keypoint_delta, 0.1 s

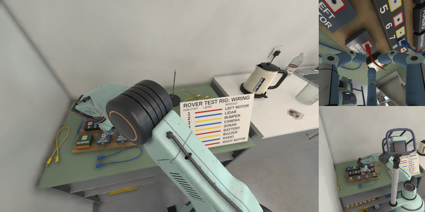R -228 593 380, 26 94 21, 75 -33 57, 27, tips 0 -21 133, 19 11 132, -19 11 132. Base. Camera 1554, 0 73 68, 100 0 0

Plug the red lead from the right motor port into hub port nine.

R494480495503499503497501497t500500500i501500500m500500500 B500500500
